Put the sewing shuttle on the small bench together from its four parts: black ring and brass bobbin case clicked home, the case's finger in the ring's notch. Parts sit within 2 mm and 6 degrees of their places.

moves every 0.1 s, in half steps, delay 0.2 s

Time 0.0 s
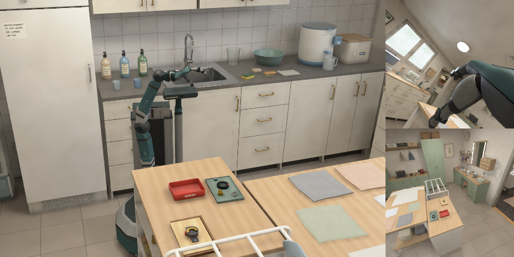C524 R514687827583554488552416481096t515488623i521606624m504606625e426767841

hold
B500500498
B500500491
B500500482
B500500472
B500500463
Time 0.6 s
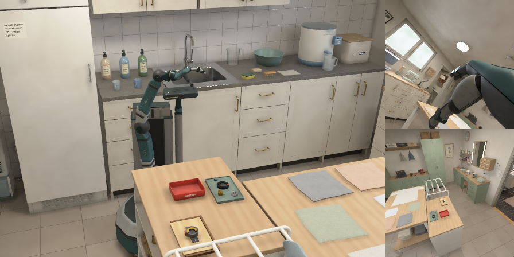C524 R513687825583554486551416480096t515488623i521606624m504606625e426767842

B500500454
B500500446
R499500497 B500500440
B500500433
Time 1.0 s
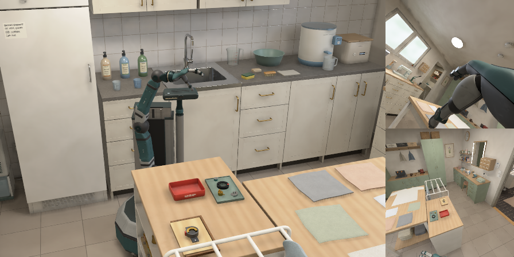C524 R508687815580554474548416473096t515488623i521606624m504606625e424767844

B500500427
R500500500500500500500 B500500422
B500500419
B500500417
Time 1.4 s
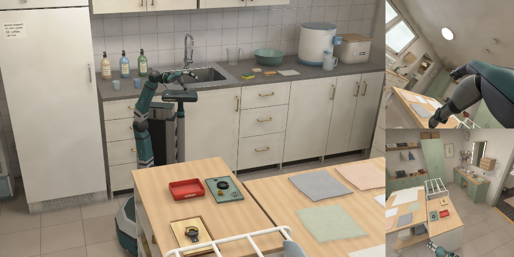C524 R499687802573554458541416463096t515488623i521606624m504606625e423767847

B500500415
B500500414
B500500413
B500500415
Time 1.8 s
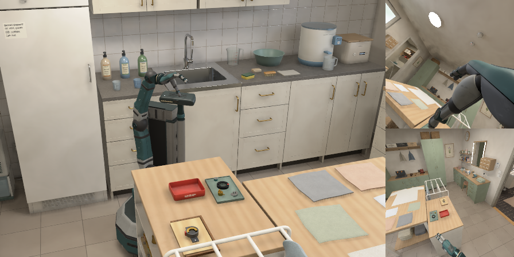C524 R487687790562554443532416455096t515488623i521606624m504606625e422767852

B500500418
B500500422
B500500426
B500500431
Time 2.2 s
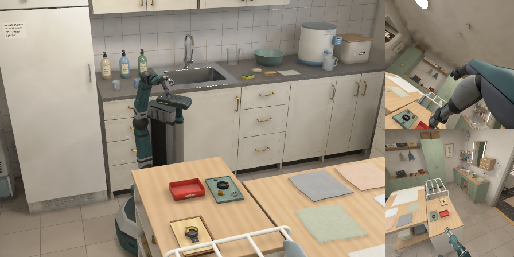C524 R471687781547554430520416449096t515488623i521606624m504606625e422767856

B500500437
B500500444
B500500453
B500500461
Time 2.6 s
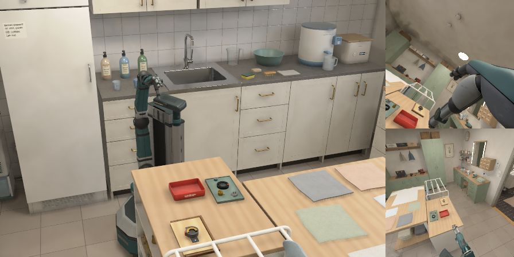C524 R457687777533554423511416446096t515488623i521606624m504606625e423767860

B500500470
B500500478
B500500487
R502500501 B502500496
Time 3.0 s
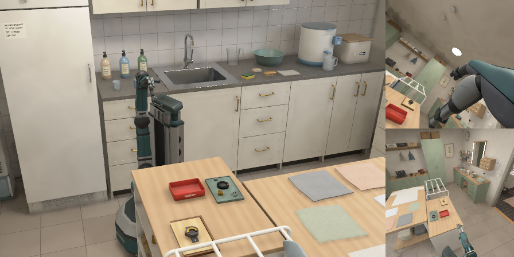C524 R450687776526554420506416445096t515488623i521606624m504606625e424767861

B507500501
B515500503
B525500503
B534500504
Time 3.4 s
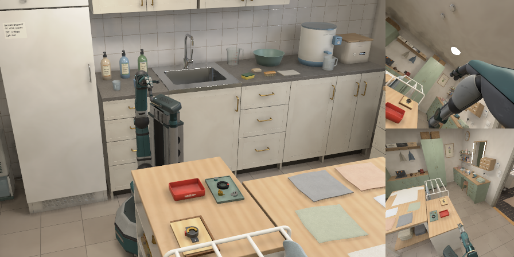C524 R447687774525554420505416445096t515488623i521606624m504606625e422767860

B542500505
B549500506
B555500507
B561501507
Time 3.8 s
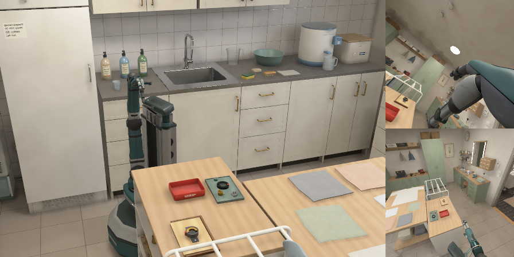C524 R434687766526554420506416445096t515488623i521606624m504606625e408767851

B566501508
B570501507
B572500506
B574500507
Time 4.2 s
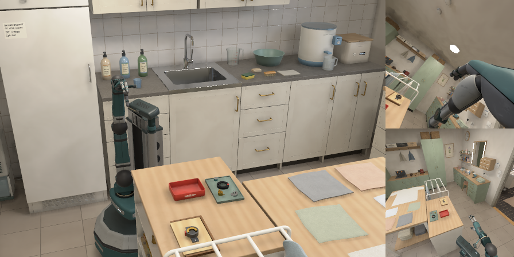C524 R414687751528554421507416446096t515488623i521606624m504606625e385767836

B575501508
B574501510
B571501507
B568500506
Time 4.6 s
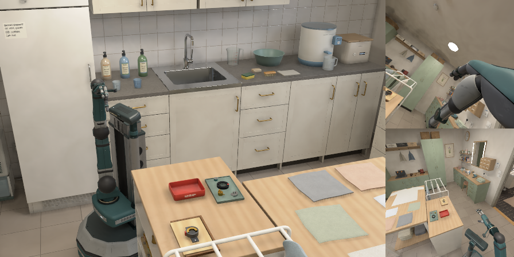C524 R388687732530554422509416446096t515488623i521606624m504606625e360767818

B564500506
B559500507
B553501507
B546500506
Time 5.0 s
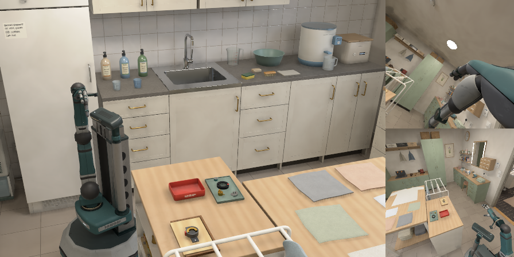C524 R370687718532554422509416446096t515488623i521606624m504606625e338767802

B538500503
B529500502
B521500503
B512500502
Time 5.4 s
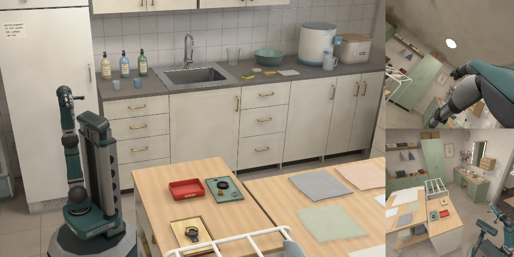C524 R358687708533554422510416446096t515488623i521606624m504606625e325767792

hold
hold
hold
hold
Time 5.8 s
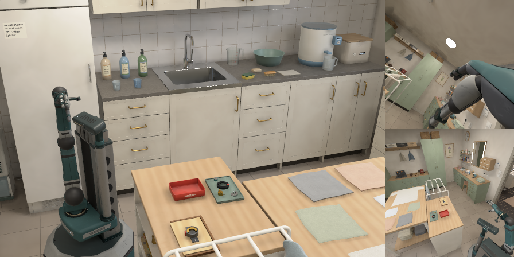C524 R356687707533554423510416446096t515488623i521606624m504606625e322767790

R500500500500500500500 B501500501
B503500504
B507500510
B511500516
B516500522
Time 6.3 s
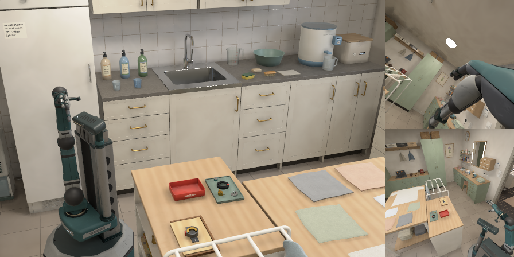C524 R356687706534554423511416446096t515488623i521606624m504606625e321767789

B520500528
R500500500 B523501533
B527501539
B531501543
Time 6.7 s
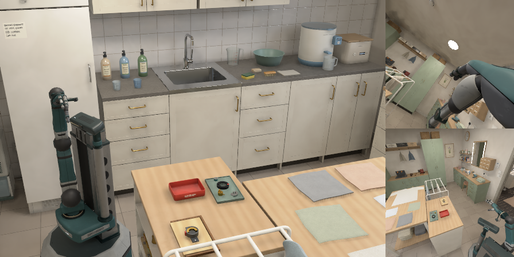C524 R355687703538554425514416447096t515488623i521606624m504606625e315767782

B535502548
B538502554
B541502557
B545502560
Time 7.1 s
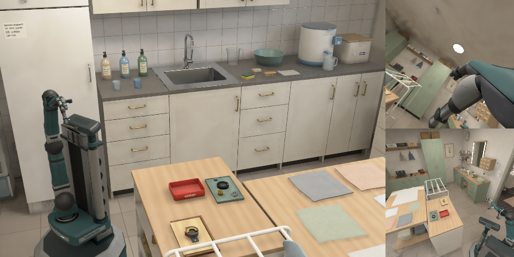C524 R356687698548554431521416449096t515488623i521606624m504606625e305767770

B548503566
B550503571
R502500501 B552504573
B555504576
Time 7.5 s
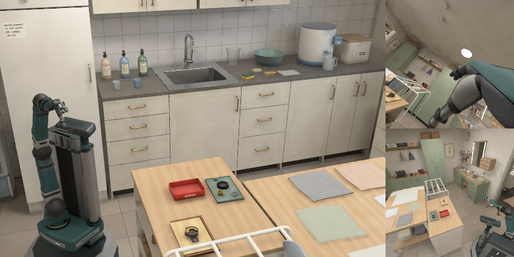C524 R357687689560554441530416454096t515488623i521606624m504606625e293767750

B558504579
R502500501500500500500 B559505581
B561505585
B562505585
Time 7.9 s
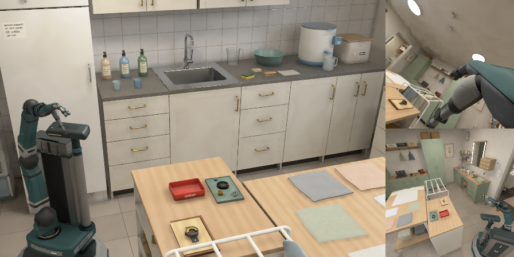C524 R361687679571554455540416462096t515488623i521606624m504606625e285767724

B563505586
B564506589
B565506590
B565506589
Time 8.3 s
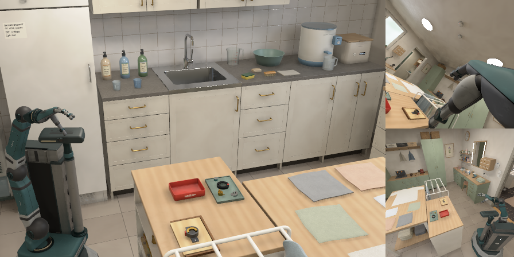C524 R368687670580554475548416473096t515488623i521606624m504606625e283767694

B565506589
B564506589
B564506587
B564506587
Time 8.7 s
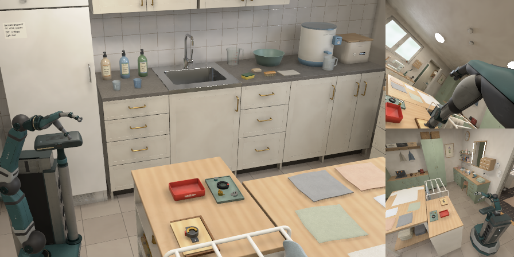C524 R377687662584554497553416487096t515488623i521606624m504606625e289767663

B563506585
B561506584
B559505581
B557505578
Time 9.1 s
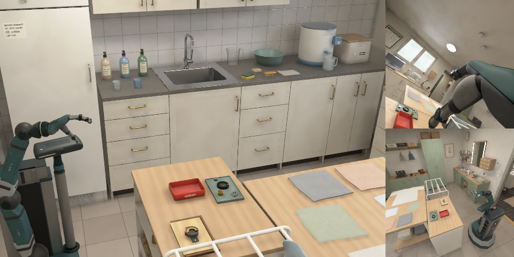C524 R388687657582554518555416501096t515488623i521606624m504606625e302767636

B556505576
B554505573
B551504568
B548504563
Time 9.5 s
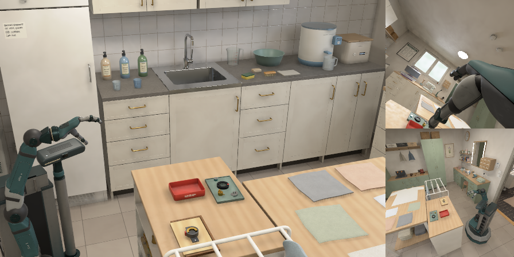C524 R399687655575554539553416515096t515488623i521606624m504606625e320767615

B546503559
B543503555
R500500500 B539503551
B535502546
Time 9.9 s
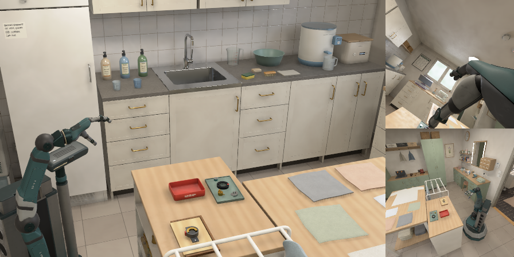C524 R408687655566554552549416524096t515488623i521606624m504606625e337767601

B532502539
B529501534
B525501529
B521501524
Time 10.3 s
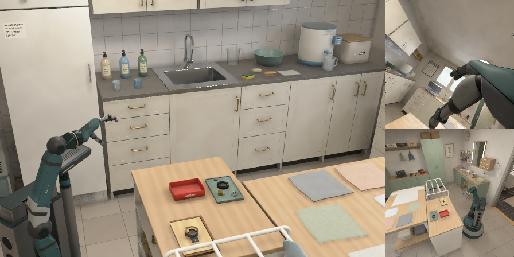C524 R414687657559554560546416530096t515488623i521606624m504606625e351767593

B517501520
R501500498 B513501515
B509501511
B505500507
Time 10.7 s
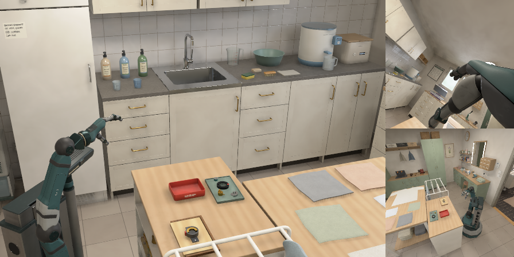C524 R418687657554554564543416534096t515488623i521606624m504606625e359767590

hold
hold
hold
hold
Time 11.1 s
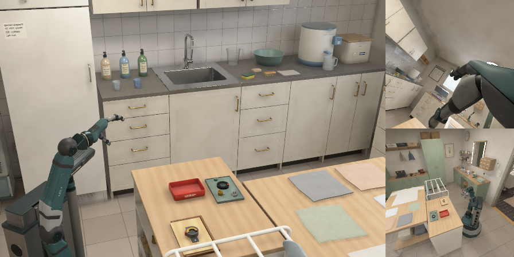C524 R419687657554554565543416534096t515488623i521606624m504606625e361767589

R500498500 B500500500
R500494500e500494500
R500488500e498488499
R500482500e499480497
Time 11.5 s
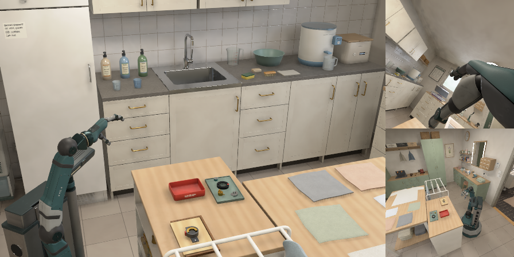C524 R419687657554554565543416534096t515488623i521606624m504606625e361767589

R500474500e498474499
R500468500e498466499
R500462500e498460499
R500456500e501456503
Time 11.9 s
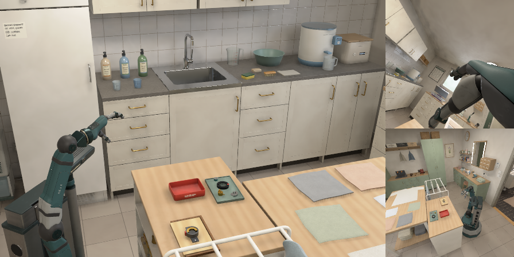C524 R419682657554554565543416534096t515488623i521606624m504606625e361761589

R500450500e507454509
R500446500e514454514
R500450500e511454511
R500454500e501456503
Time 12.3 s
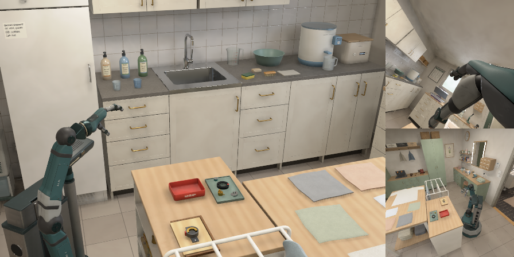C524 R419673657554554565543416534096t515488623i521606624m504606625e363752591

R501456498e500456500
R500456500e502456501
R500458500e499458497
R500458500e497456497
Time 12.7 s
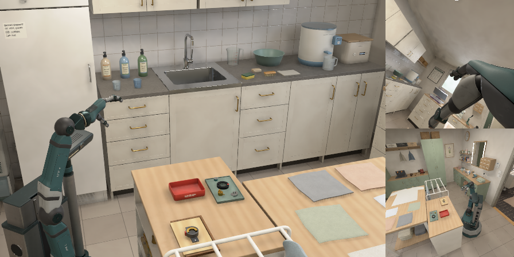C524 R419663657554554565543416534096t515488623i521606624m504606625e363743592

R501456498e498456499
R500456500e498456499
R500456500e500456500
R500456500e498456499
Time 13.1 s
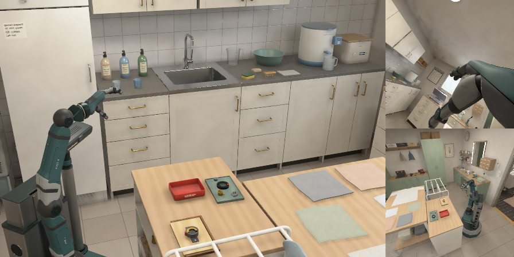C524 R419653657554554565543416534096t515488623i521606624m504606625e363734591

R500456500e502456501
R500456500e500456500
R500458500e498456499
R500458500e497458497
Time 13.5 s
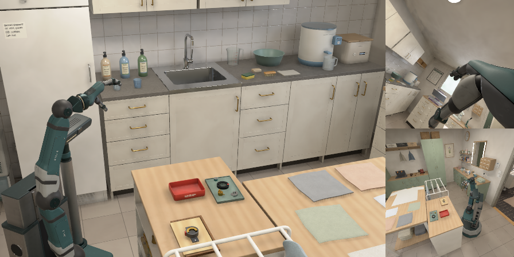C524 R419645657553554565543416534096t515488623i521606624m504606625e363725591

R500454500e501456503
R500454500e502456501
R500458500e498456499
R501458498e497458497
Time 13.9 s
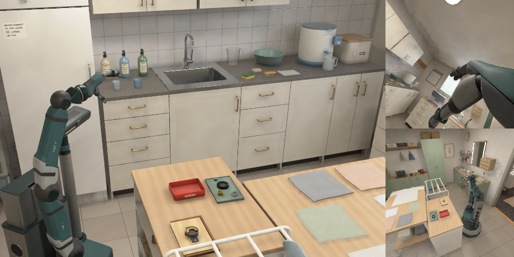C524 R419636657553554565543416534096t515488623i521606624m504606625e363716592

R501454498e502456501
R500456500e500456500
R500458500e497458497
R500456500e498456499
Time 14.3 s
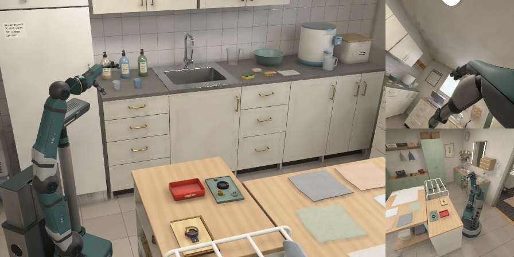C524 R419627657554554565543416534096t515488623i521606624m504606625e363707591

R500454500e502454501
R500454500e501456503
R500454500e502456501
R500456500e500456500
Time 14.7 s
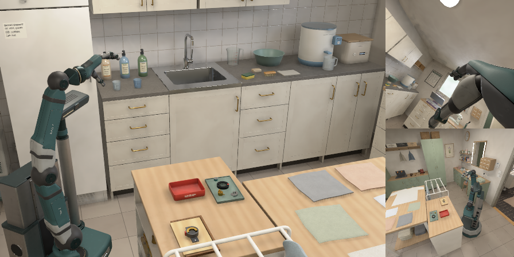C524 R419618657553554565543416534096t515488623i521606624m504606625e363697591

R500458500e499456497
R501458498e497458497
R500456500e498456499
R500456500e499456497
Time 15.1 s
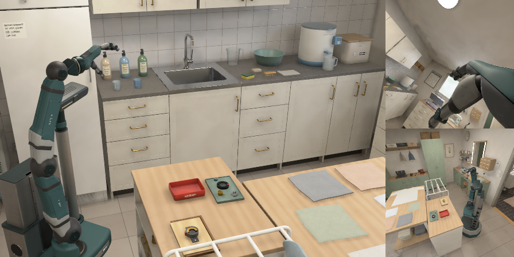C524 R419607657554554565543416534096t515488623i521606624m504606625e363688591

R500456500e498456499
R501456498e498456499
R500456500e498456499
R500458500e497456497
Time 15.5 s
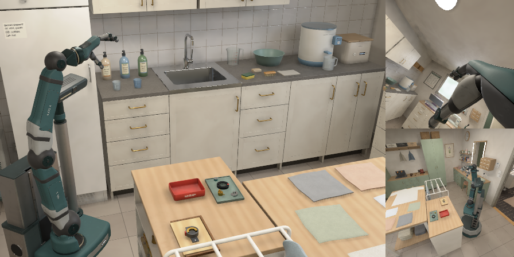C524 R419599657554554565543416534096t515488623i521606624m504606625e363679591

R500460500e494458493
R501464498e488460487
R499472497e488466487
R498480499e494476493
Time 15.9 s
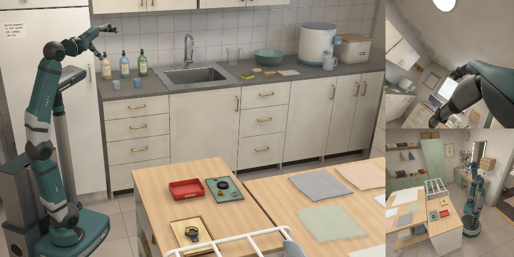C524 R419590657554554565543416534096t515488623i521606624m504606625e361670590

R500486500e500486500
hold
hold
hold
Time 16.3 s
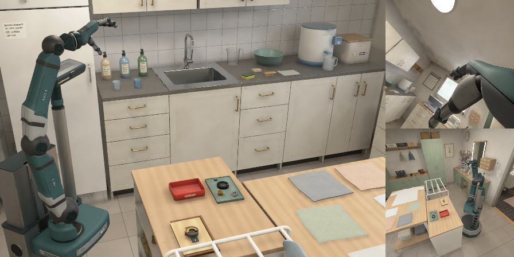C524 R419587657554554565543416534096t515488623i521606624m504606625e360667589

R500498500
hold
hold
Ri499500500m500496500
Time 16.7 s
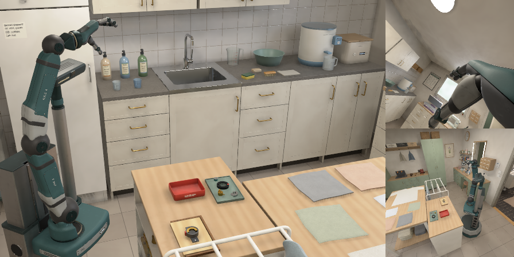C524 R419587657554554565543416534096t515488623i521606624m504606625e361667589

Ri497500500m500476497
Ri496500500m501449480
Ri495500500m502445456
Rm502466457
Rm501488473
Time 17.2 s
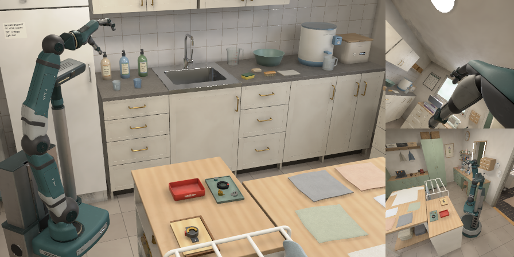C524 R419587657554554565543416534083t515488623i518605624m505567614e361667589

hold
Rm500499495
hold
R505500504t500506502i500488502
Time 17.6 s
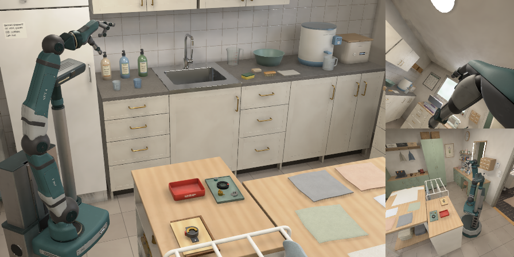C524 R419587657554554565543416534072t515488623i515605624m506544578e361667589

R526500527t500512502i500483502
R550502549t500511501i500485501
R572518563500502500500t500511500i500489500
R580532560500506500500t500509499i500489499
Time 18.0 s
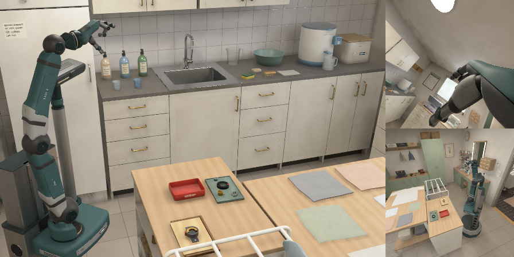C524 R422587660554554565543416534057t515496625i515592626m506544575e364666592

R581550547498508506500t500510500i500489500
R583564535494510511500t500511500i500488500
R579576523493512514500t500511500i500490500
R573582510491512518500t500510500i500495500
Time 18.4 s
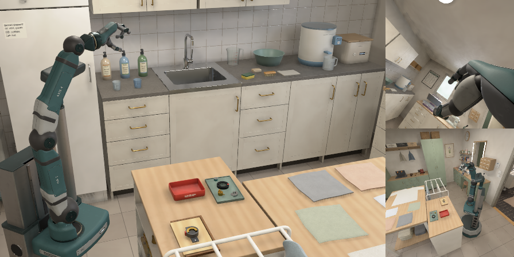C524 R438595672555557562547418534038t515508625i515578625m506544575e366666596

R568588500490514520500t500509500i500496500
R567592493490514520500t500501499i500496499m500500499
R562594487490514520500t501513497i502482496m500500497
R558594483490514520500t500503499i500497499m500500499
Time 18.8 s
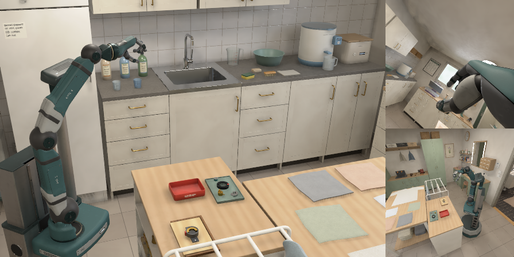C524 R453613674552567553560427534023t515520625i515571625m506544575e365666596

R555596480490514520500t501515497i501489497m500500498
R553598477492514521500t499498501i498509502m500500502
R550598474492514521500i499508502
R549598471492514521500t499494502
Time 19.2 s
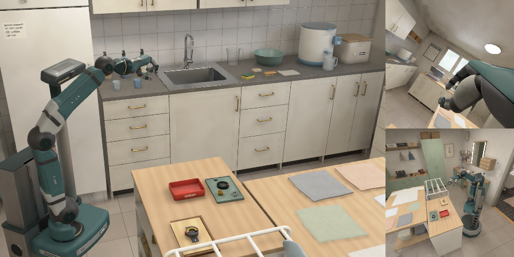C524 R466636670545578544574440531007t516530622i516560623m506544573e363666595

R550598470492514521500
R548600469492514521500
R545600466493514519500
R543600465495514519500
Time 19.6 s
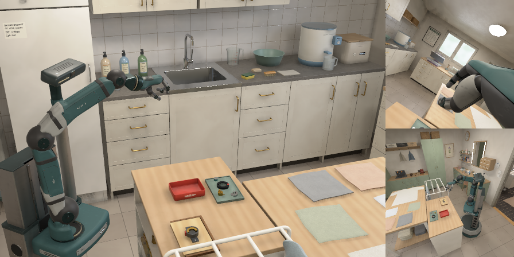C524 R474654665538585537583451527018t515524624i515569625m506544575e364666597

R542598462494514521500
R542600462494514521500
R542600462495514519500
R540600462497514520500
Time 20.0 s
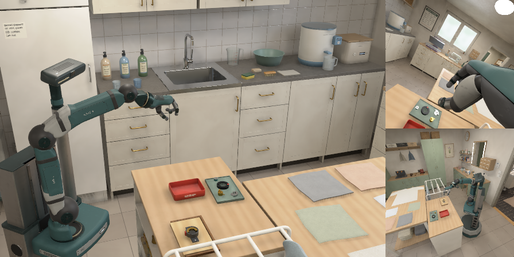C524 R482675658528591530592465519018t515524624i515569625m506544575e366666599

R538600461497514520500
R536602460496514522500
R534602459496514522500
R534602459497514520500
